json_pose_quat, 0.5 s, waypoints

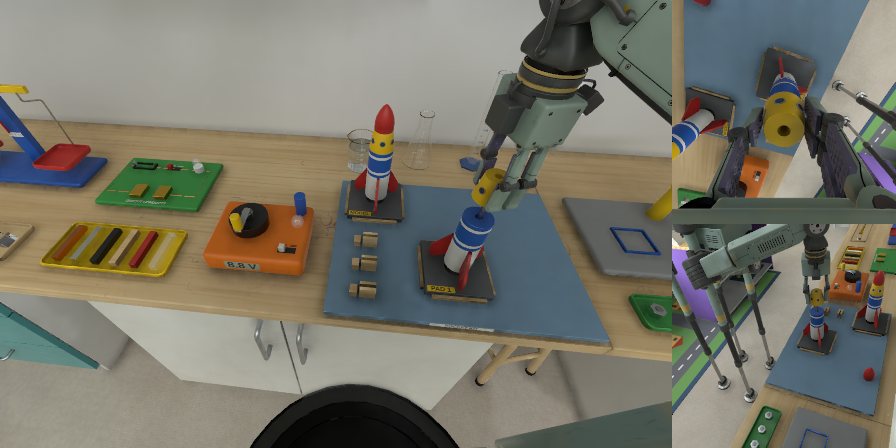R 616 -168 234, 0 1 -100, -94 -34 -1, 46. Base. Camera 234 11 538, 67 10 -74, 14 -99 0
{"arm": {"position": [0.616, -0.168, 0.234], "rotation": [0.006, -0.819, 0.573, 0.002], "gripper": 0.046}, "base": [0.000, 0.000, 0.000]}

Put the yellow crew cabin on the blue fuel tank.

{"arm": {"position": [0.617, -0.168, 0.193], "rotation": [0.006, -0.820, 0.573, 0.002], "gripper": 0.039}}
